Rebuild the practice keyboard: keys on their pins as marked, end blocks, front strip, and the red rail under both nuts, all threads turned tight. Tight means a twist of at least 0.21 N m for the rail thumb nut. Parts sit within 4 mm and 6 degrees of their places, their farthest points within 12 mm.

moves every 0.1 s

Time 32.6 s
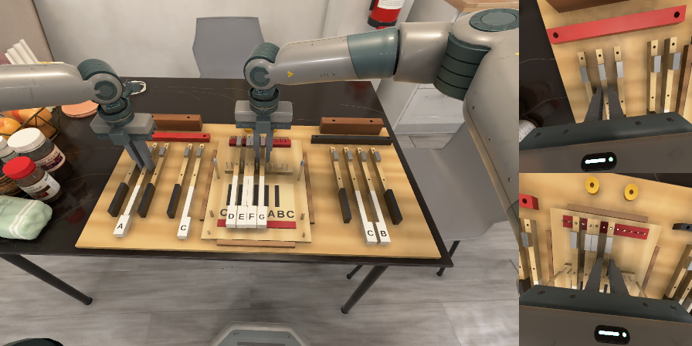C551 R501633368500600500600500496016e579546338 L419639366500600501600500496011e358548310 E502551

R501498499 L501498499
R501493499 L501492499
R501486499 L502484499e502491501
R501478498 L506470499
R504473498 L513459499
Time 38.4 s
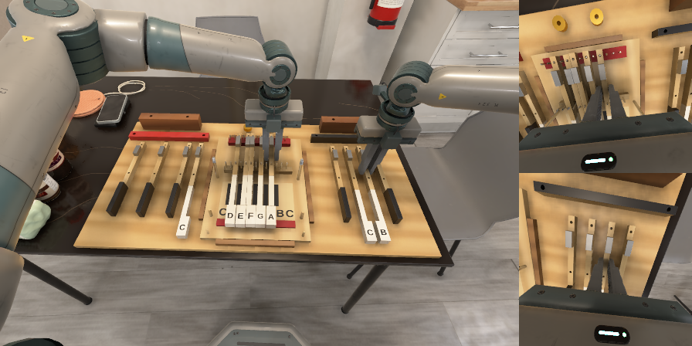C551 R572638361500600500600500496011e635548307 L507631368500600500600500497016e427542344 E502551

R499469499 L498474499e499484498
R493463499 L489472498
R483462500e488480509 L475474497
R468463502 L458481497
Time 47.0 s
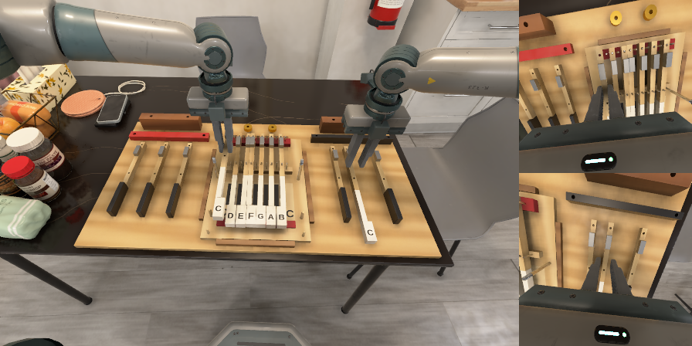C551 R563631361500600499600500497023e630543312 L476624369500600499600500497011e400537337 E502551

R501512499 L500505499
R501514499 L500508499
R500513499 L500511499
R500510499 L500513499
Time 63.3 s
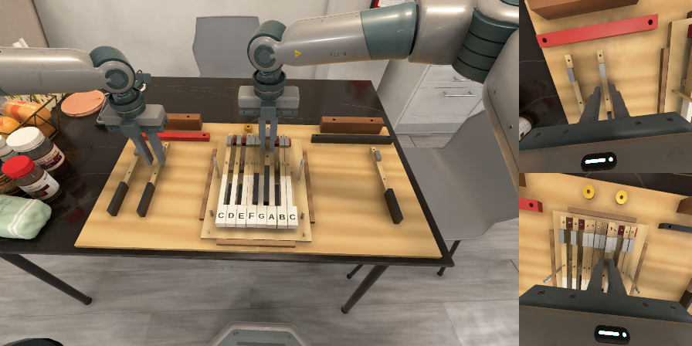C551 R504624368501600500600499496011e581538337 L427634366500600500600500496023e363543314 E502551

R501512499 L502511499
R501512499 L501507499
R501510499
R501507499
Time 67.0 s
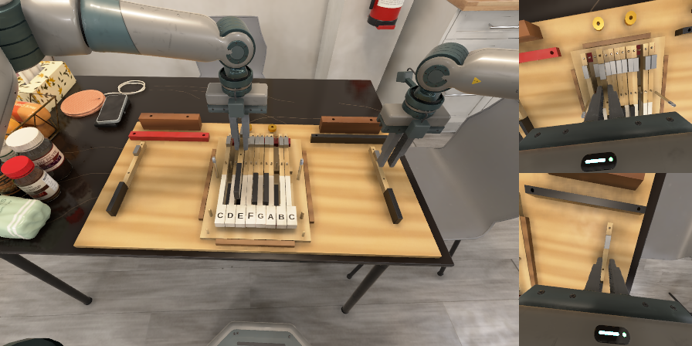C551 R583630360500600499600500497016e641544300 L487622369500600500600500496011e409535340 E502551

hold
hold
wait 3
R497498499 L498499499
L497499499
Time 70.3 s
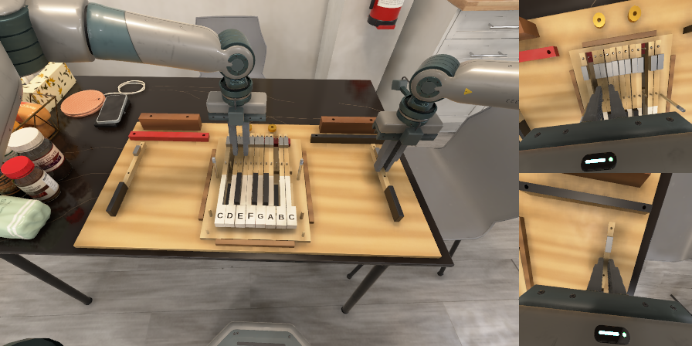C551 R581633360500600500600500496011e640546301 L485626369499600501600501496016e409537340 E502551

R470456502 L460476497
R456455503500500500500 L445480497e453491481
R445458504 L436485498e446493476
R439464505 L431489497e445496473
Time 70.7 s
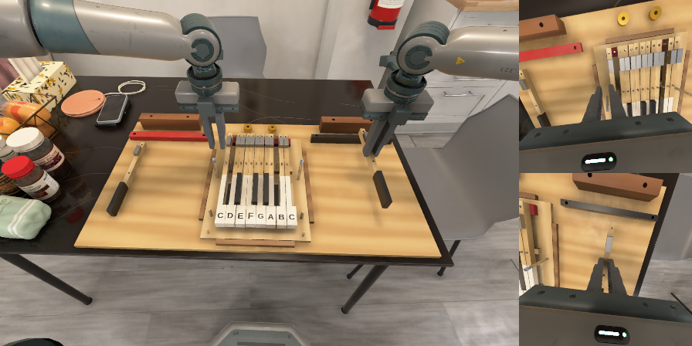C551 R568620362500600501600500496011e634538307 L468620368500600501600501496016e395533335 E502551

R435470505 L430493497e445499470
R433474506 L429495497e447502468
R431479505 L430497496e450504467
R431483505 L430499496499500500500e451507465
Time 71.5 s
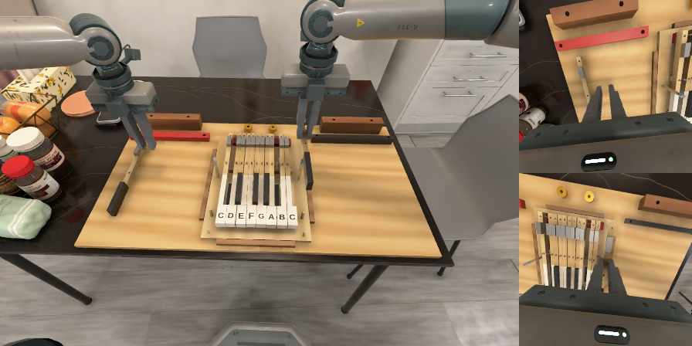C551 R524610366501600500600499496011e602530328 L423620367500600500600500496016e362536312 E502551

R445519504 L444517496
R462528502 L458522497
R479529501 L475523498
R492525500 L488520498
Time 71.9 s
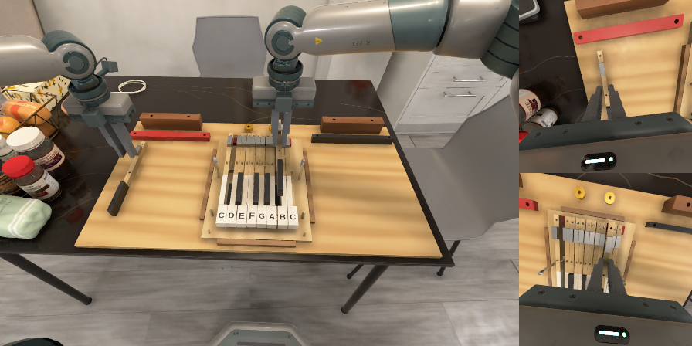C551 R511618368500600500600500496011e589535334 L410627367500600500600500496016e355541304 E502551

R498517500 L496514499
hold
hold
hold
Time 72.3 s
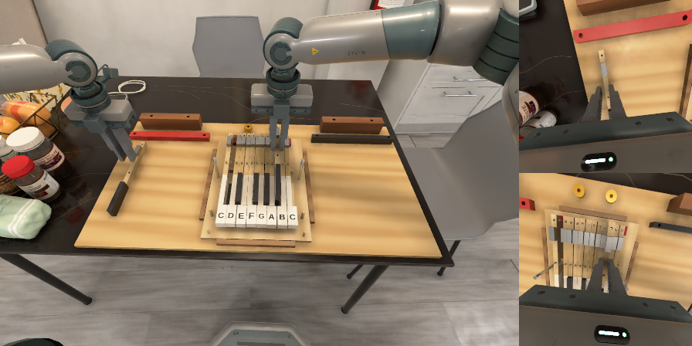C551 R511622368500600500600500496011e588537335 L409630367500600500600500496016e354543304 E502551

L501499499
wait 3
R502499499 L502498499
R503499499 L503498499
hold
hold
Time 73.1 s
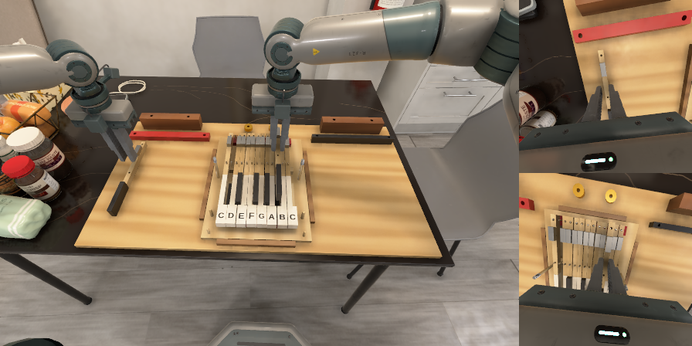C551 R511622368500600500600500496011e588537335 L409630367500600500600500496016e355543304 E502551

hold
hold
L501501499500500500507
R500500499500500501500 L501503499
R500503499 L502508498e503501504
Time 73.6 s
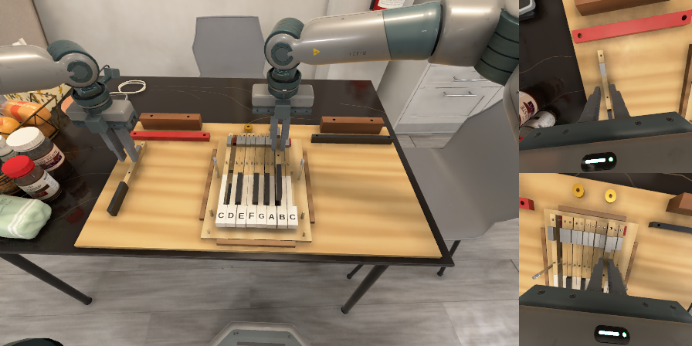C551 R511622368500600500600500496011e588538335 L409631367500600500600500496023e355543305 E502551

R501506499 L502511498
R501509499 L501513499
R501511498 L501513499
R501512498 L501511499
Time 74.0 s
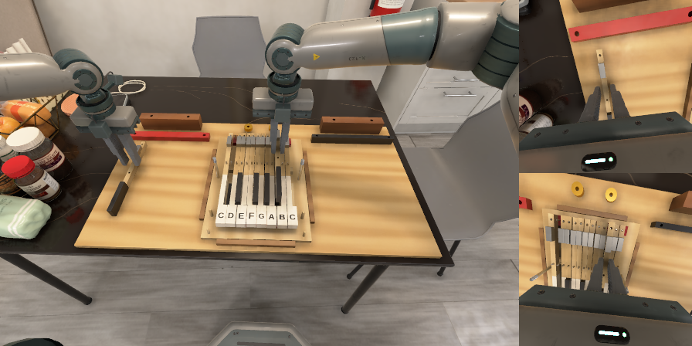C551 R511625368499600500600501496011e588539335 L410635367500600500600500496023e355544305 E502551

R501512498e496505502 L501507499
R501510499e498504501 L501504499
R501508499
hold
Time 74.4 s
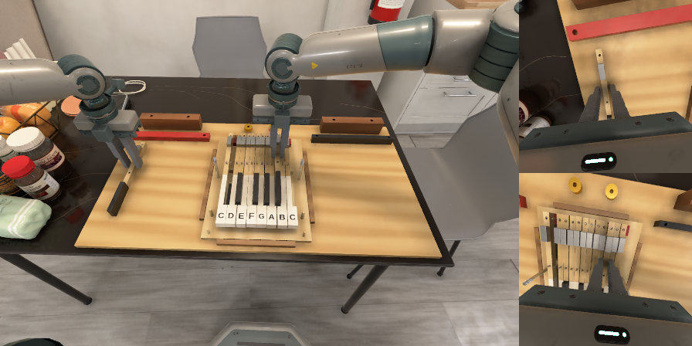C551 R511629368499600500600501496011e588541335 L410637366500600500600500496023e355545306 E502551

hold
hold
hold
R501499499500500500510 L500498499500500500477
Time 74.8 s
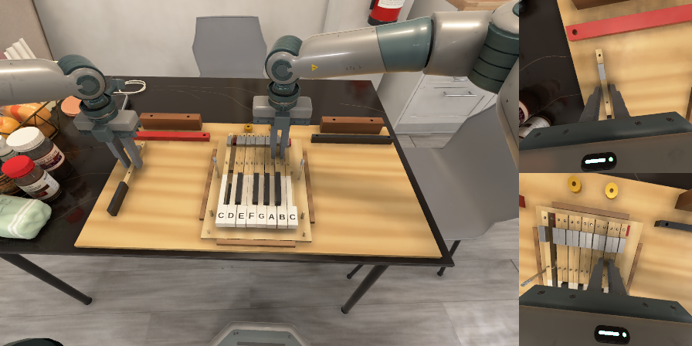C551 R511629368499600500600501496017e588541335 L410637366500600500600500496023e355545306 E502551

R501499499500500500505
hold
hold
R500498499 L501497499
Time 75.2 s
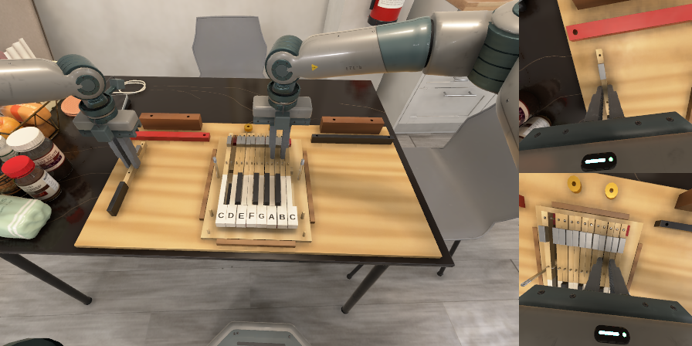C551 R511629368499600500600501496016e588541335 L409637366500600500600500496011e355545306 E502551

R501493499 L502492499
R502486501501501500500 L504484499
R508480505501506500500 L515473500
R514477510500513500500 L529464500
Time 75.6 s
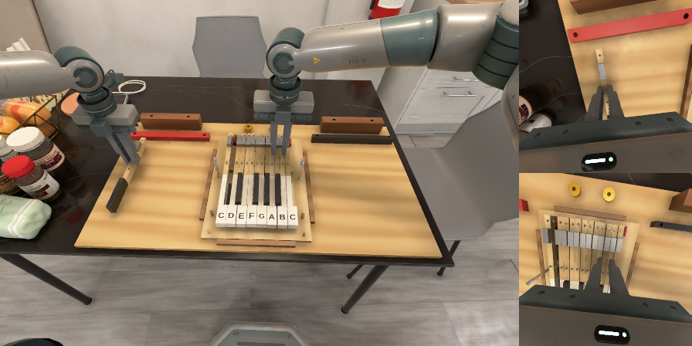C551 R512625369500600501600500493016e589539335 L412632367500600500600500496011e356544306 E502551

R520479515500519500500 L544461500e521480521
R524482518500522500500 L554461501e528478527
R526486520500524500500 L561464501e534478531
R526489520500525500500 L564467501e537480532
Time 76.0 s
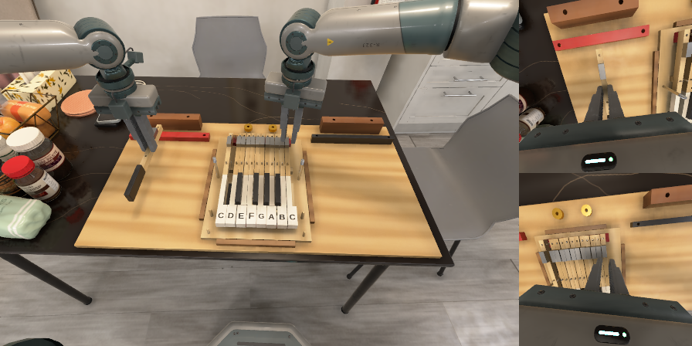C551 R519620375500600501595500469016e592536333 L429620367500600500600500496011e363537313 E502551

R526491520500525500500 L565471501e541482533
R526492520500525500500 L567473501e545482533
R527493520500525500500 L568477502e547484532
R527494520500525500500 L570480501e551487532
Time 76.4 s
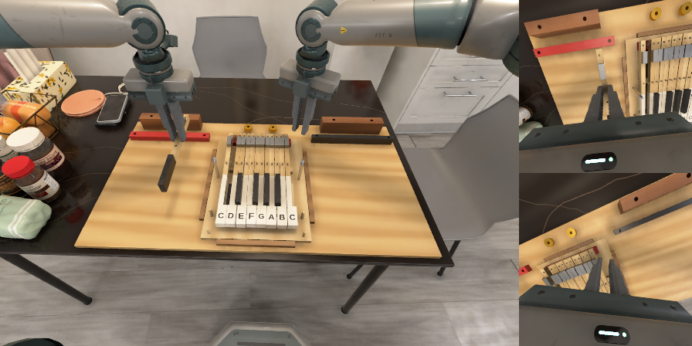C551 R528618381500600500582500443016e596535332 L450612368499600500600501496011e377530323 E502551

R527495520501525500500 L570484502e554489531
R527496521501525500500 L570490501e556492529
R526497520501525500500 L565501501e554499527
R526497520500525500500 L557513501e547507523
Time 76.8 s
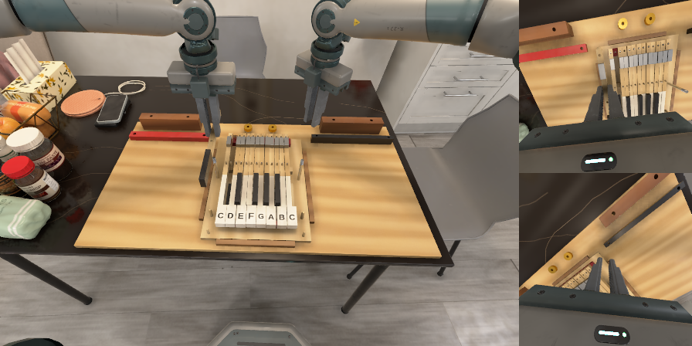C551 R536617388500600501563501422016e598535331 L472610368499600499600501496011e394527333 E502551

R526498520500525500500 L540524500e534515518
R526499521500525500500 L523531500e522519513
R525500520500525500500 L509529499
R525501520500525500500 L502522499
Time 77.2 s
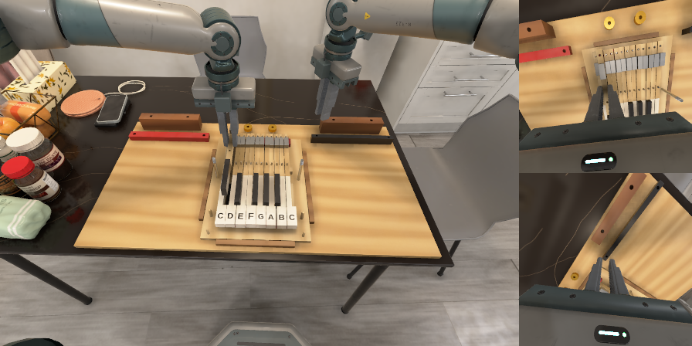C551 R545617395500600500539500408016e599535330 L480619369500600499600500496011e403532337 E502551

R526502520500525499500 L500513499
R526504520500525499500
R525507519501524500500
R523510518501522500500
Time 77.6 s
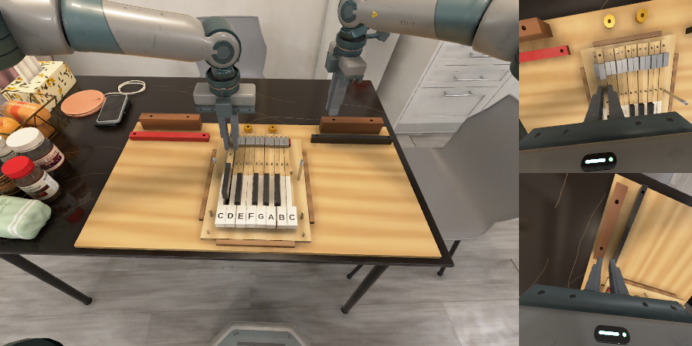C551 R553618402500600500511500401016e599537331 L480622369500600500600500496011e403534338 E502551

R518515514501518500500
R513519510500513500500
R507520506
R504517502
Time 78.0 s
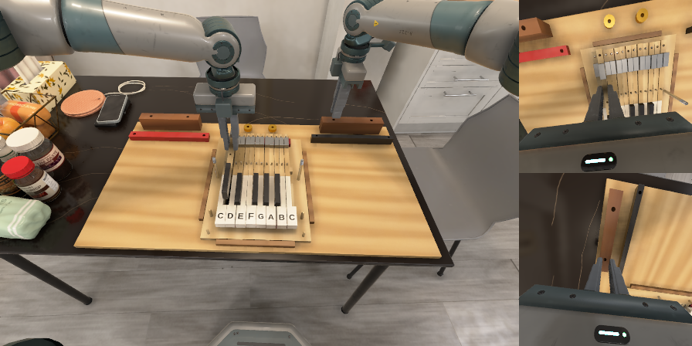C551 R557624405500600500498500400016e598541332 L480622369500600500600500496011e403534338 E502551

R501510500
R500505499
hold
hold
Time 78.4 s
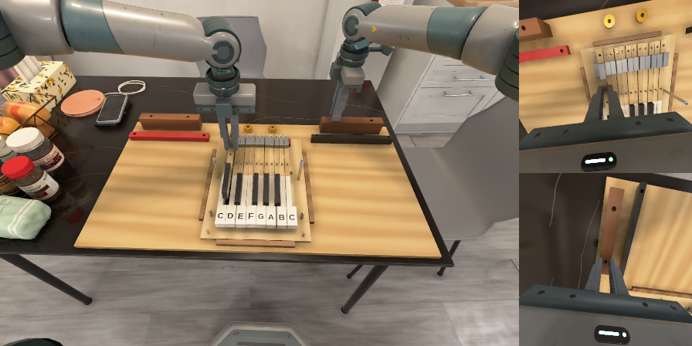C551 R558627406500600500497500400016e598543332 L480622369500600500600500496011e403534338 E502551

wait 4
R499498498 L499499498
hold
R499498499
L499499499
R499499499
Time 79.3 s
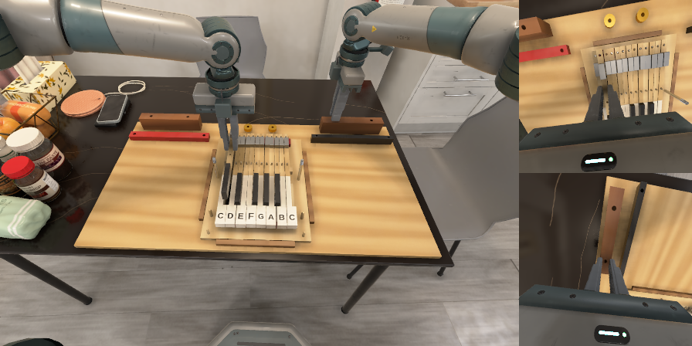C551 R557627406500600500497500400016e598543332 L480622368500600500600500496011e403534338 E502551

hold
hold
R500502499500501500526 L500500499500500499500
R501505499 L500501500
R501509500 L500503500
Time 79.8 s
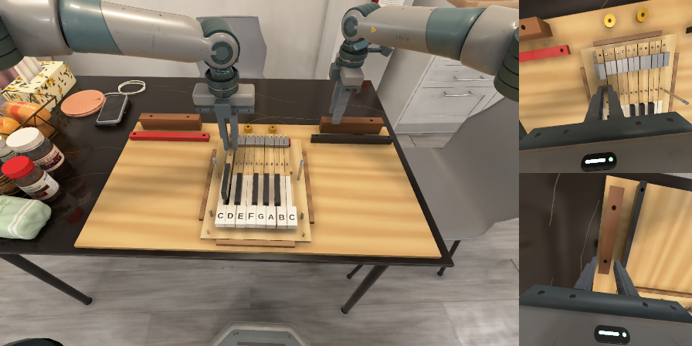C551 R557628406500600500496500400042e598544332 L480622369500600500600500496011e403534338 E502551

R500512500 L500505500
R500511499 L500508499
R500509499 L500510499
R500505499 L500511499
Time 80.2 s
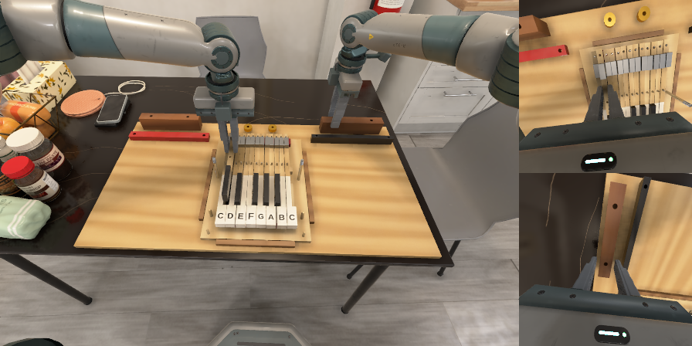C551 R557631406500600500496500400042e598546332 L480625369501600499600499496011e403536338 E502551

L500511499
L500510499
L500508499
hold
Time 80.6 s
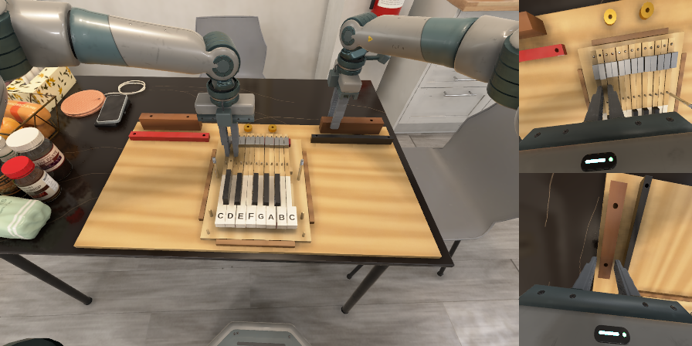C551 R557632406500600500496500400042e597546332 L480629369501600499600499496011e403538338 E502551

hold
R500499498
hold
hold
hold
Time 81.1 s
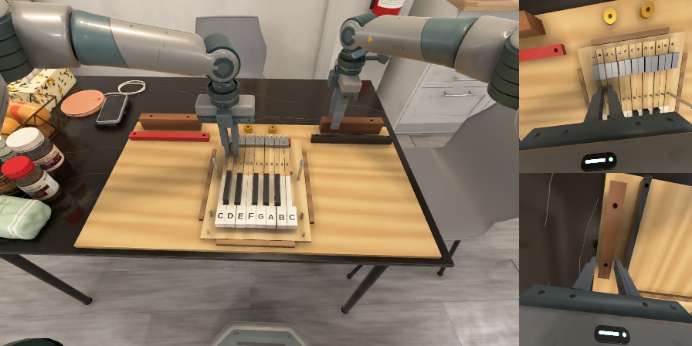C551 R557632406500600500496500400042e598546332 L480629369501600499600499496011e403538339 E502551

R500499499501500500460 L499499499500500500510
R500499499501500500460 L499499499500500500505
R500499499500501500472
hold
